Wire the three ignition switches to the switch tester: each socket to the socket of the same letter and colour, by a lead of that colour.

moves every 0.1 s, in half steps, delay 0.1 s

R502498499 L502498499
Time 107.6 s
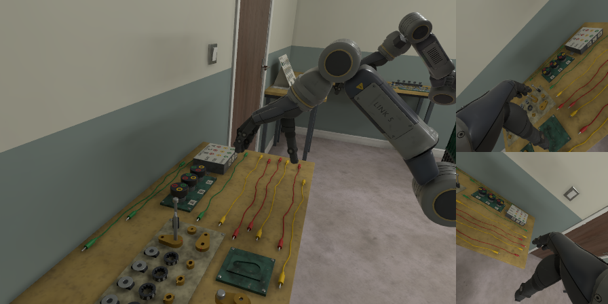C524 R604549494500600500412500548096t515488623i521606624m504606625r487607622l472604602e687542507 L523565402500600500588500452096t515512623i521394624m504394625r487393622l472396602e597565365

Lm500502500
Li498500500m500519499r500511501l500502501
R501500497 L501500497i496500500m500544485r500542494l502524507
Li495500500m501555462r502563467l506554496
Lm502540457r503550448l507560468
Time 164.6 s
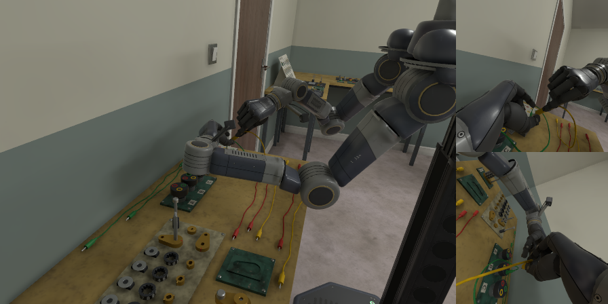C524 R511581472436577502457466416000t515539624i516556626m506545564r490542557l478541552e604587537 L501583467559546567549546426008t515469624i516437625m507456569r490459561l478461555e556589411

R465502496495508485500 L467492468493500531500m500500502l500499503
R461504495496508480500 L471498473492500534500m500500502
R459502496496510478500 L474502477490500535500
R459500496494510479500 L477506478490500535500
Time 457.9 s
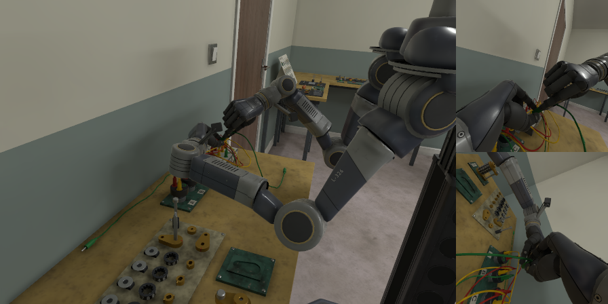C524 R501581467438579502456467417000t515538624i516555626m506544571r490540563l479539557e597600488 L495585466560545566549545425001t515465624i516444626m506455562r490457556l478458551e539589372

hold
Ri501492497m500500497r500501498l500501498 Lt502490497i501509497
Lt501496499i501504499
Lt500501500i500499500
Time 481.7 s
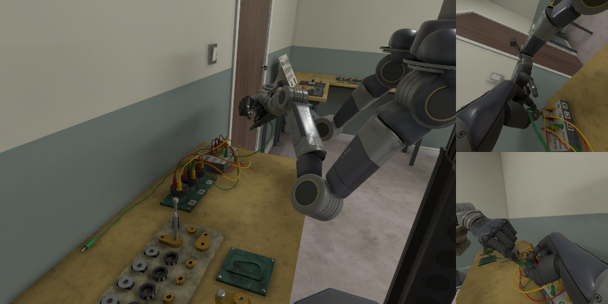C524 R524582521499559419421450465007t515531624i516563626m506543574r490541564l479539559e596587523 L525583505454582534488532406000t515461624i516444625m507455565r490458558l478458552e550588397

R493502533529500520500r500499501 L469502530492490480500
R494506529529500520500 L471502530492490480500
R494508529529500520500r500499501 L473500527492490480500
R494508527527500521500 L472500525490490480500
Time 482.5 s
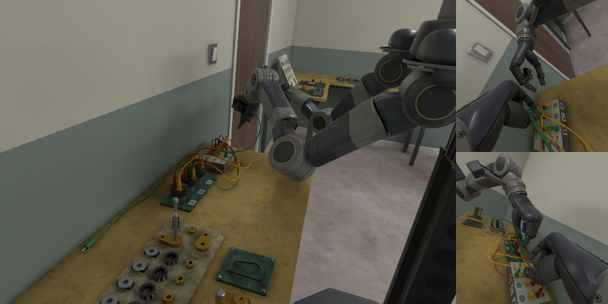C524 R519587536476584451437448442008t515530625i516563626m506543574r490540566l478539559e597584529 L513585518480597515511518402000t515461624i516444625m507455565r490458558l478458552e540572415

R495508525529500520500 L474512525492490480500
R495510525529500520500 L473516523492490480500
R495510525529500520500 L475522522492490480500
R494510527527500521500 L477528520492490481500
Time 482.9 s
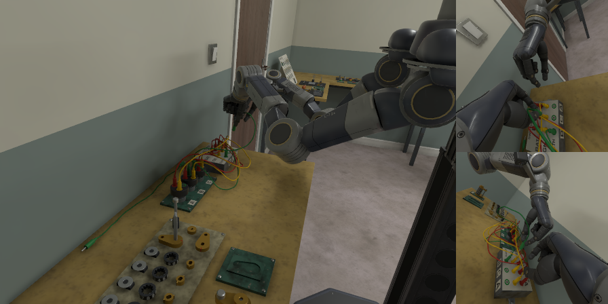C524 R518589542464588468444453432008t515530625i516563626m506543574r490540566l478539559e598584529 L508589523493599508520509402000t515461624i516444625m507455565r490458558l478458552e539566422

R494510529527500521500 L480538517492490481500
R494512529529500520500 L486542510493492483500
R492514530529500520500 L493542504495496491500
R493512531527500519500 L498538501
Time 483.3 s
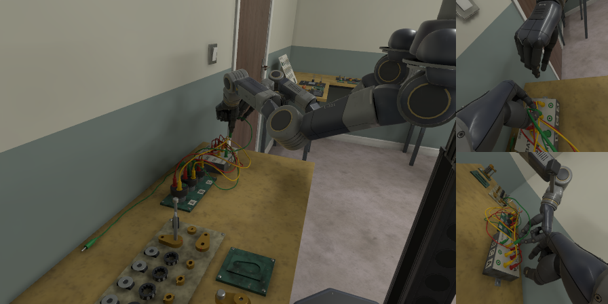C524 R515592550450586487451460422008t515530625i516563626m506543574r490540566l478539559e600586529 L505598527506600502527500404000t515461624i516444625m507455565r490458558l478458552e540561431

R493512531524500518500 L499532498
R495510525519500513500 L501522498
R499504511511500507500
L501502496
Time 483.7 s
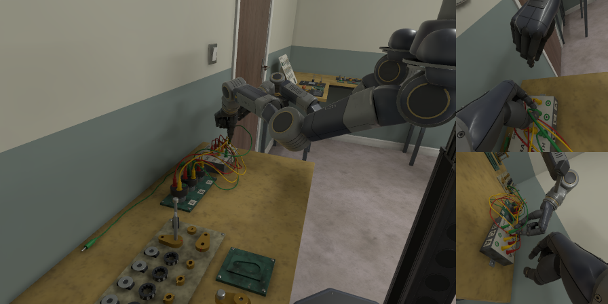C524 R513595557441581501455468417008t515530625i516563626m506543574r490540566l478539559e602586530 L505604527507600502527500404000t515461624i516444625m507455565r490458558l478458552e541562432

hold
hold
hold
hold
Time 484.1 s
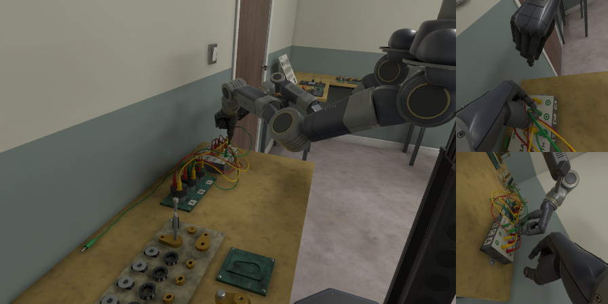C524 R513595557440580501455468416008t515530625i516563626m506543574r490540566l478539559e602587529 L504604527506600502527500404000t515461624i516444625m507455565r490458558l478458552e541562431

R501496496 L501496498
hold
hold
hold
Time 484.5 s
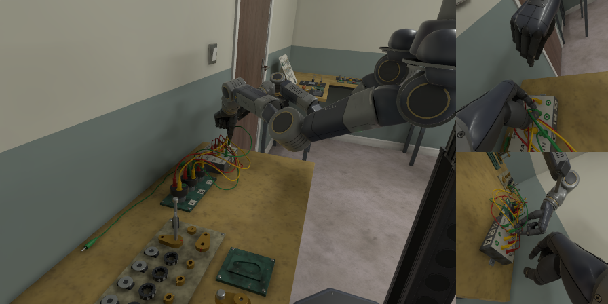C524 R513594557441580501455468416008t515530625i516563626m506543574r490540566l478539559e602587529 L504604527506600502527500404000t515461624i516444625m507455565r490458558l478458552e541562431

hold
L505506494
L505514494501500498500
L505518494
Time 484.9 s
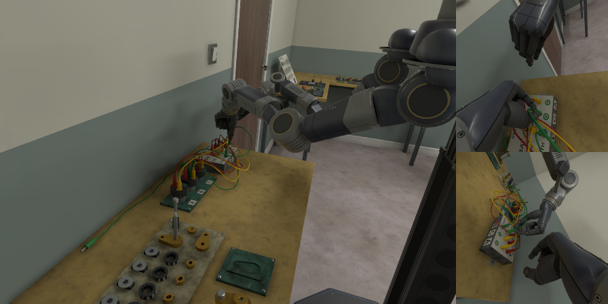C524 R513594557441580501455468416008t515530625i516563626m506543574r490540566l478539559e602587529 L505606526507600502527500404000t515461624i516444625m507455565r490458558l478458552e542563431

L505516496501500498500
L505514496
L503510497
L503508497
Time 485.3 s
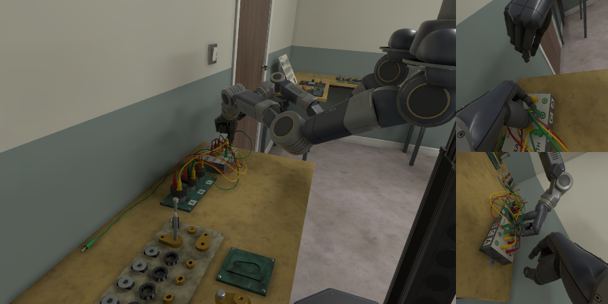C524 R513594557441580501455468416008t515530625i516563626m506543574r490540566l478539559e602587529 L505609526508600502527500404000t515461624i516444625m507455565r490458558l478458552e542564431

L501508498
L501510496
L501510496
hold
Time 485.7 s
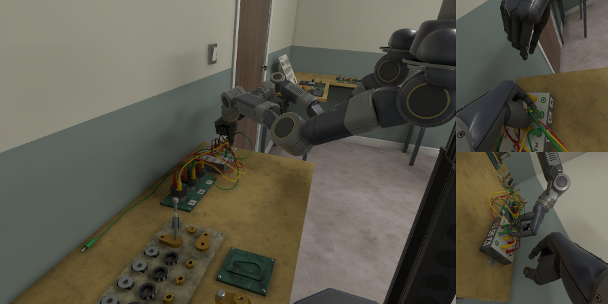C524 R513594557440580501455468416008t515530625i516563626m506543574r490540566l478539559e602586529 L505611526508600503527501404000t515461624i516444625m507455565r490458558l478458552e543565431

L503506495
hold
hold
L501514491
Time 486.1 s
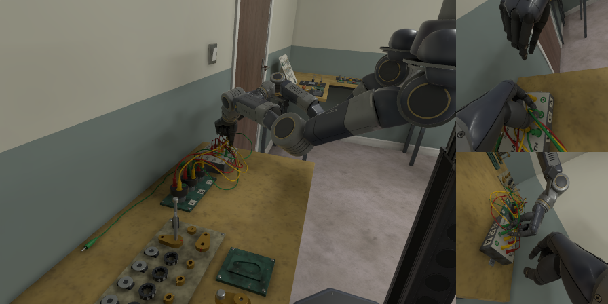C524 R513594557440580501455468416008t515530625i516563626m506543574r490540566l478539559e602586529 L505611526508600503527501404000t515461624i516444625m507455565r490458558l478458552e543565431

L501524489e498502494
L503530489
L503532489
L502536487
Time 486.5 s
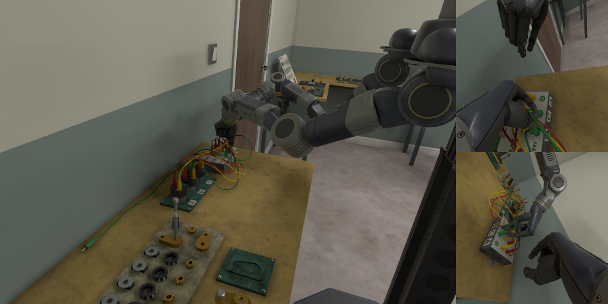C524 R514594557440580501455468416008t515530625i516563626m506543574r490540566l478539559e602586529 L505613526508600504527502404000t515461624i516444625m507455565r490458558l478458552e543565430

L502542487
hold
hold
L505524490
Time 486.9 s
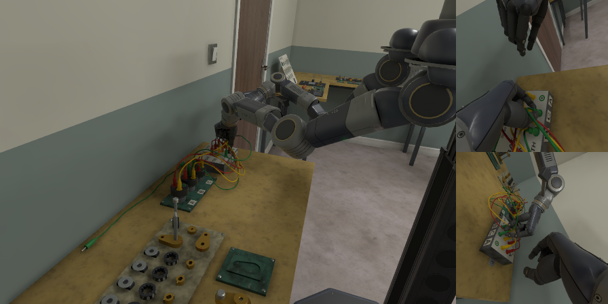C524 R514594557440580501455468416008t515530625i516563626m506543574r490540566l478539559e602586529 L505614526507600505527503404000t514460624i516443625m507455564r490458558l478458552e543566430

L504512493
L503502497495500497500
L502494499
L504494499
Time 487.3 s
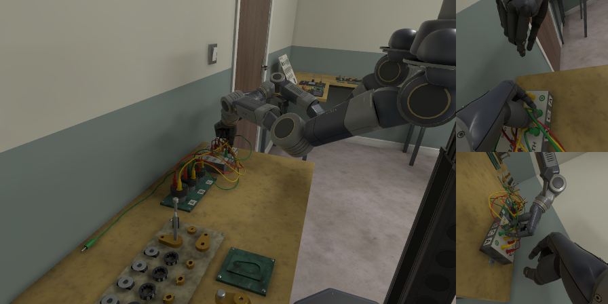C524 R513595557441580501455468416008t515530625i516563626m506543574r490540566l478539559e602586529 L505614526509600503527500404000t514461624i516443625m507455564r490458558l478458552e543565431

hold
hold
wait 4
L503494497
hold
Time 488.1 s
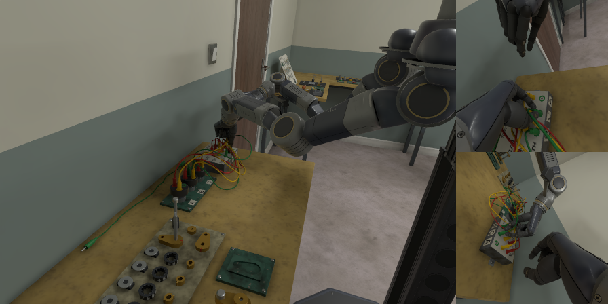C524 R513594557441580501455468416008t515530625i516563626m506543574r490540566l478539559e602586529 L505613526509600502527500404000t514461624i516443625m507455564r490458558l478458552e543565431

hold
Lt501494498i501506498
Lt501496499i501505499m500501501l501501501
Lt501499499i500502499m500500502r500500501
Lt501511501i499491501m499501505r500501503l501501503
Lt501524500i499479500r500501506l500501503
Lt500526500i499476500m500502505
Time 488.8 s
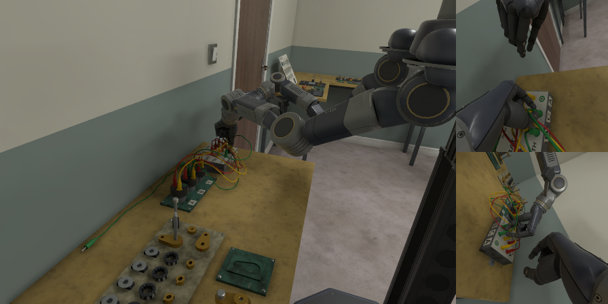C524 R513594557441580501455468416008t515530625i516563626m506543574r490540566l478539559e602586529 L505613526509600503527500404004t515466625i516439626m506456568r490459560l479460554e543565431

L501500498i500479499m500501505r500500504l500500502
Li500485499m500500506l500500502
Li500490499r500500502
Lm500499503l500500502
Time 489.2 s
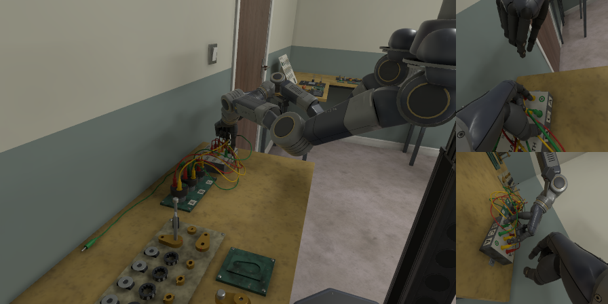C524 R513594557441580501455468416008t515530625i516563626m506543574r490540566l478539559e602586529 L505613526509600502527500404038t515488624i515414625m506457575r490459565l478460557e543565431

Li500498499
Li499500500m500499500
R504496499500502500500 L492486494i499501500l500501501
R509492501 L478462488i499502500
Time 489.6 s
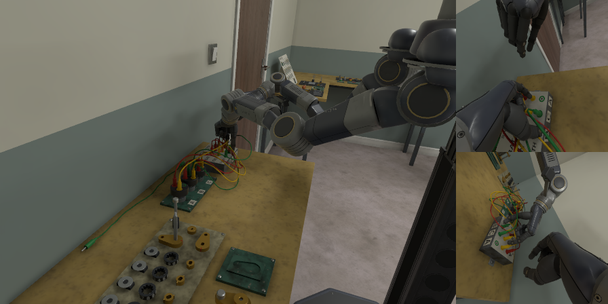C524 R514594557441580501455468417008t515530625i516563626m506543574r490540566l478539559e602587529 L505612526509600502527500404040t515489624i515412625m506456576r490459566l478460559e542564431

R514490504500504500500 L468436478i500503500m500500499
R516488504500506500500 L471418467i500503501
R518486505500506500500 L472424448500496500500
R519484507500506500500 L470452421500490500500i500502500
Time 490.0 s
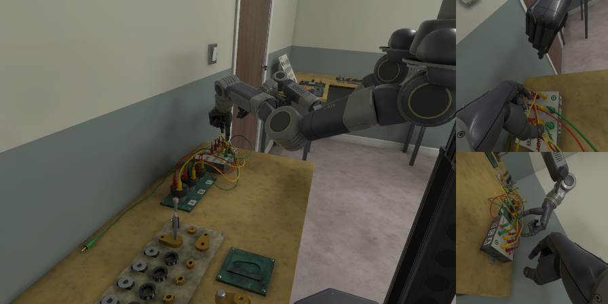C524 R517592559441580503452468418008t515530625i516563626m506543574r490540566l478539559e604587529 L498597519508600503528500404038t515489624i515416625m506456575r490459566l478461559e538561426

R519484507500506500500 L465480406498486501500
R521482508500508500500 L461496401498484501500i500501500e487528429
R524480511500510500500 L463504400499482502500e492528427
R524480511500510500500 L463506400499480502500
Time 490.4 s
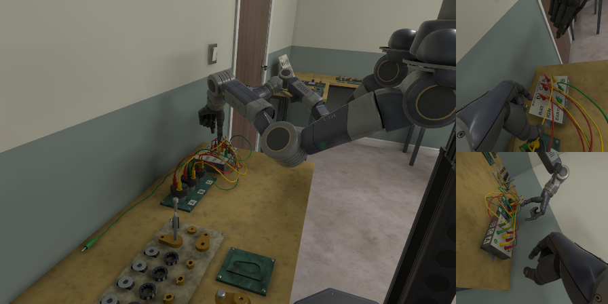C524 R521589561441580506448468421008t515530625i516563626m506543574r490540566l478539559e605588529 L490594501507600503538500408038t515489624i515417625m506456575r490459566l478461559e535566414

R524480509500510500500 L464506402498480501500
R526480511500512500500 L461508401498480501500
R526480511500512500500 L461506401499478502500
R524480509500510500500 L461506401499478502500
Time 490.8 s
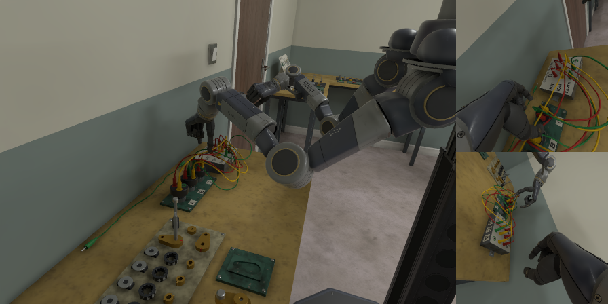C524 R526585564442580512441468426008t515530625i516563626m506543574r490540566l478539559e607589528 L481596479505600503552500415037t515489624i515417625m506456575r490459566l478461559e536573400

R524480509500510500500 L462506403498478501500
R524480511500512500500 L462506403498478501500e509510453
R525480513500512500500 L461506401499476502500
R524480511500510500500 L463506400499476502500
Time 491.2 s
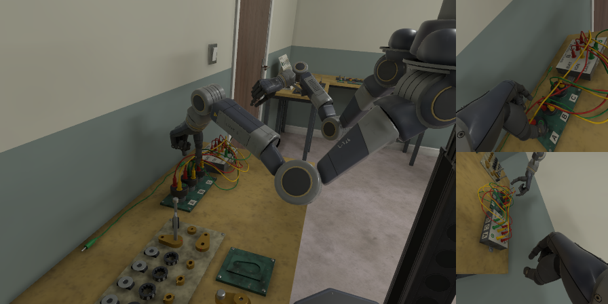C524 R532580567443580517434468432008t515530625i516563626m506543574r490540566l478539559e609590528 L471598455503600503568500427037t515489624i515417625m506456575r490459566l478461559e540578386

R524480509500510500500 L464508402498478501500
R524482509500510500500 L462506403498478501500
R522484510500510500500 L462506403499478502500
R519484509500508500500 L462508403499478502500
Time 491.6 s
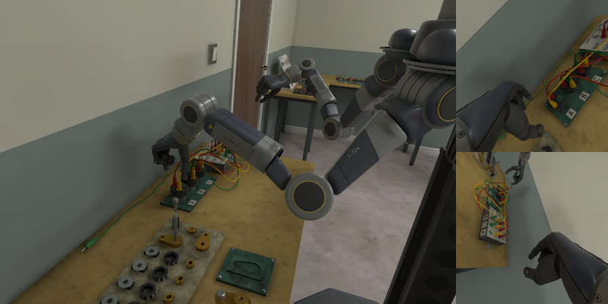C524 R536577570444580521430468437008t515530625i516563626m506543574r490540566l478539559e610591529 L464599436502600503579500438037t515489624i515417625m506456575r490459566l478461559e543579381

R519484509500506500500 L462508403499478502500e505494469
R517486509502506499500 L462506403497478503500e501490468
R517488507502506499500 L462504403499480502500
R514488506500506500500 L462506403499482502500
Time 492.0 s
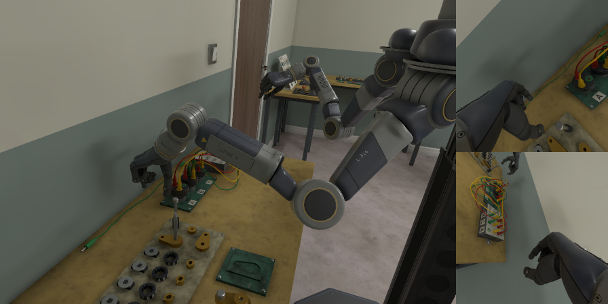C524 R540574572446580524426468440008t515530625i516563626m506543574r490540566l478539559e611590529 L455601414500600502588501452037t515489624i515417625m506456575r490459566l478461559e544579374

R512488507 L463504407499482502500
R512490505500504500500 L468504416498484501500
R512492505 L475504430498488501500
R510494505500502500500 L481502443499492502500
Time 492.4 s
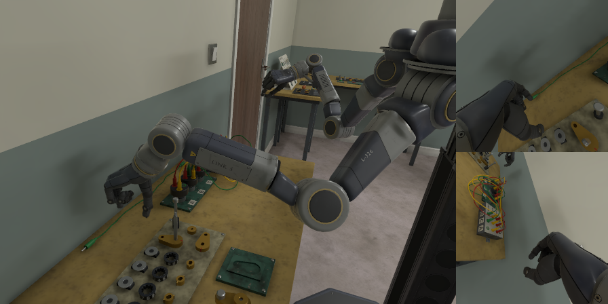C524 R542572573447581526424468443008t515530625i516563626m506543574r490540566l478539559e611590530 L447603395499600501593501464037t515489624i515417625m506456575r490459566l478461559e544576370

R507494504 L489502464499494502500
L496498487
hold
L502498501
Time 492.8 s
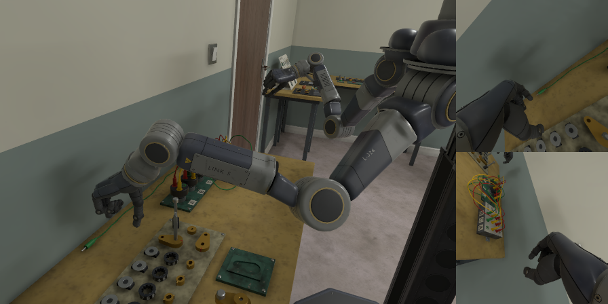C524 R543571574447581526424468443008t515530625i516563626m506543574r490540566l478539559e612590531 L444603388498600501594502467037t515489624i515417625m506456575r490459566l478461559e543574368

hold
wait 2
L501500502
R502500501
L502500501
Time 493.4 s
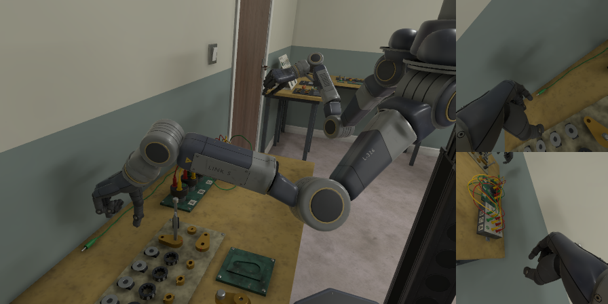C524 R543571574447581526424468443008t515530625i516563626m506543574r490540566l478539559e612590531 L444603388498600501594502467037t515489624i515417625m506456575r490459566l478461559e543574368

hold
hold
B501500500
B508500500
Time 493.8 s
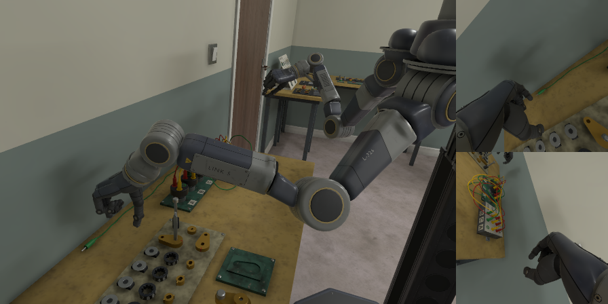C524 R543571574447581526424468443008t515530625i516563626m506543574r490540566l478539559e612590531 L444604389498600501594502467037t515489624i515417625m506456575r490459566l478461559e543574368

B520501500
B529501500
B531501500
B525501500
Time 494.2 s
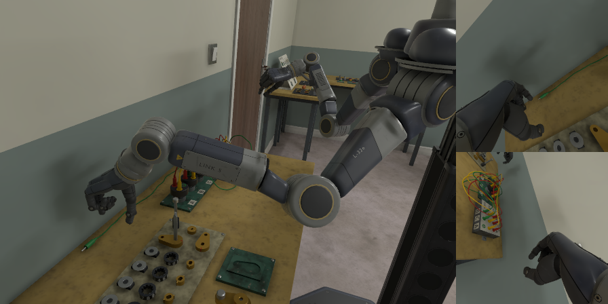C524 R535571577447581526424468443008t515530625i516563626m506543574r490540566l478539559e601590534 L436603391498600501594502467037t515489624i515417625m506456575r490459566l478461559e532574372

R508496498 B512501500
hold
hold
hold
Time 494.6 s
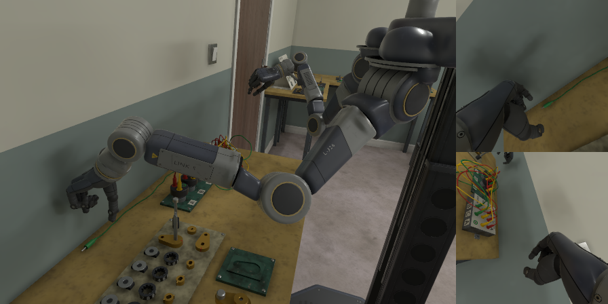C524 R529571579447581526424468443008t515530625i516563626m506543574r490540566l478539559e598590535 L430604393498600500594502467037t515489624i515417625m506456575r490459566l478461559e530575372

hold
hold
hold
hold
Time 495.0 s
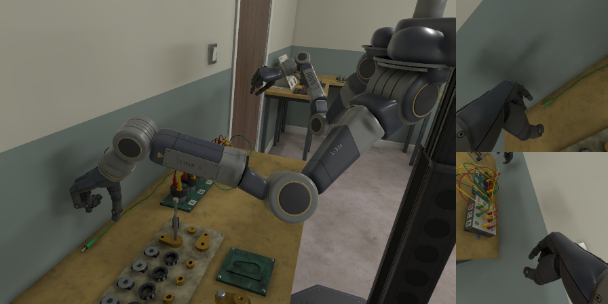C524 R530571579447581526424468443008t515530625i516563626m506543574r490540566l478539559e598590535 L431604393498600500594502467037t515489624i515417625m506456575r490459566l478461559e529574372

hold
hold
L493522504
L480550510
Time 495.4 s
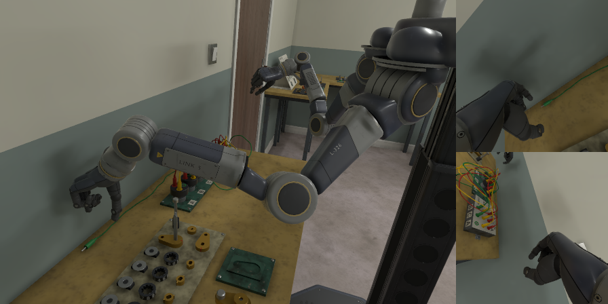C524 R530571578447580526424468443008t515530625i516563626m506543574r490540566l478539559e598590535 L431603392498600501594502467037t515489624i515417625m506456575r490459566l478461559e530575372

L473570514
L472576513
L480574508
L489564505
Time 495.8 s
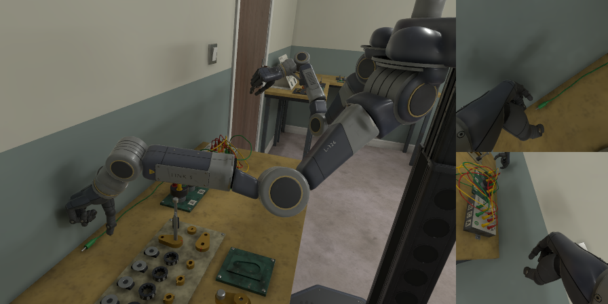C524 R530571578447581526424468443008t515530625i516563626m506543574r490540566l478539559e598590535 L425620395499600501594501467037t515489624i515417625m506456575r490459566l478461559e526573378

L497548503
L501532502
L502516499
L502504499m500500499
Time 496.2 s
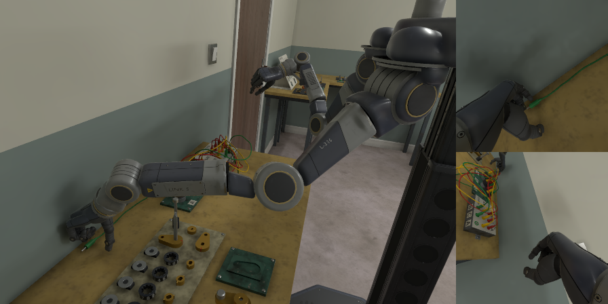C524 R530571578447581526424468443008t515530625i516563626m506543574r490540566l478539559e598590535 L424629396498600501594502467037t515489624i515418625m506456575r490459566l478461559e526573380

Li500499500
Li500498500
Lt500496500i500504500
L502498499499502498500t500488500i500512500
Li500512500
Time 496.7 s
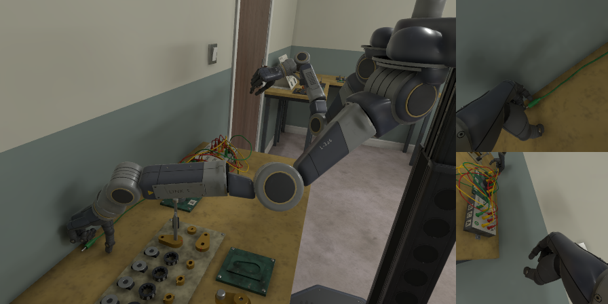C524 R530571578447581526424468443008t515530625i516563626m506543574r490540566l478539559e598590535 L424630396498600501594502467036t515488624i515418626m506456574r490459566l478461559e526574380

Lt500489500i500513500
Lt500491500i500506500
L504498499t500497500i500506500
Lt500496500
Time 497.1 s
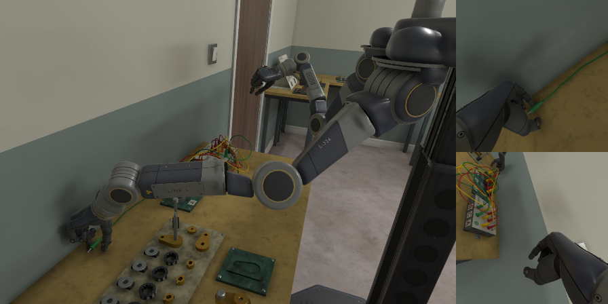C524 R530571578447581526424468443008t515530625i516563626m506543574r490540566l478539559e598590535 L424630396499600500594501466015t515474625i515433626m506456574r490459566l478461559e525573381

Lt501497499i501506499
L504498499t501488497i502513496m500500498r500500498l501500498
Lt500499500i500499500m500501500r499500500l501500500
L506498498i499495501m500500501
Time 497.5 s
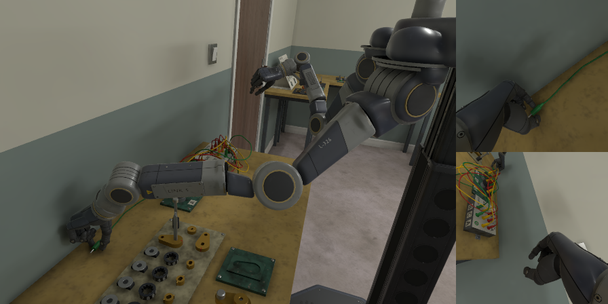C524 R530571578447581526424468443008t515530625i516563626m506543574r490540566l478539559e598590535 L424630396499600500594501466005t515468623i516441624m506456574r490459566l478461559e525573380

Li498492502r500500501l500500501
Li499497501
hold
L504498499i500501500
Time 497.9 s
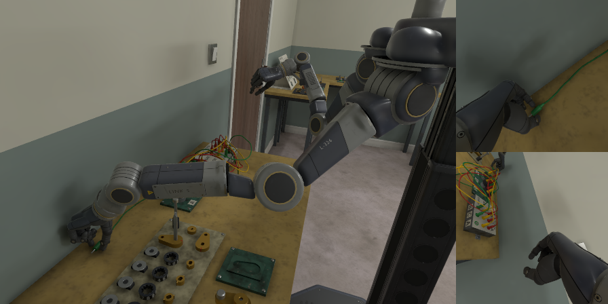C524 R530571578447581526424468443008t515530625i516563626m506543574r490540566l478539559e598590535 L424630396499600500594501466009t515470624i515435626m506456575r490460566l479461559e526574380

L502488499
L502476499
L502464499
L502462501
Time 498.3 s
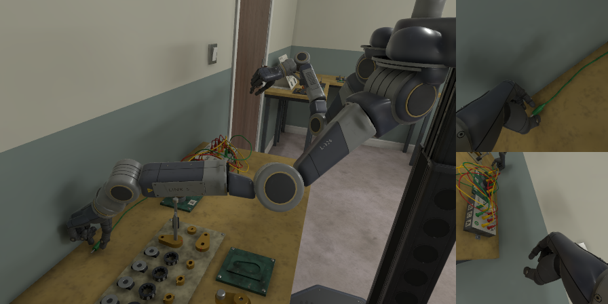C524 R530571578447581526424468443008t515530625i516563626m506543574r490540566l478539559e598590535 L424627396499600500594501466009t515470624i515436626m506456575r490460566l479461559e526574380

L502474501
L502490499
hold
hold
